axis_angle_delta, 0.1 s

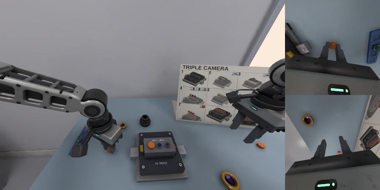R 298 -367 111, 0 0 -100, 100 -7 0, 42. L 346 89 30, 1 0 -100, 56 83 0, 21. Base. Camera 130 -11 385, 85 -10 -52, -12 -99 0

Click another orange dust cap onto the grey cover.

right position: 0.0 0.0 0.0
left position: -0.4 -2.1 3.9; rotation: -0.01 0.00 -1.00 6.9; gripper: 0.1
